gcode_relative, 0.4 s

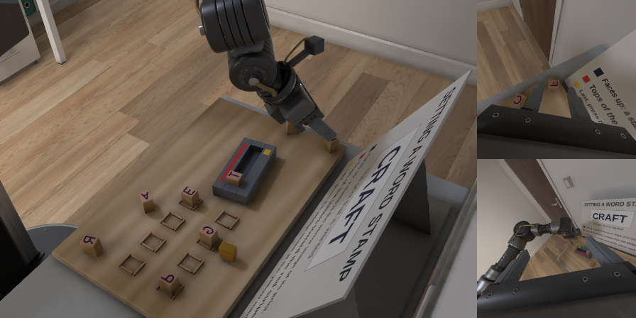R 402 -78 477, 57 75 -33, 67 -66 -34, 110. L 696 226 89, 49 39 -78, 63 -78 1, 44. Camera 836 -460 680, -29 65 -70, 92 38 -3

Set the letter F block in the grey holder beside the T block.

T2 G91 G1 X8.3 Y9.0 Z-8.9 A0.0 B-0.1 C8.8 S43.9
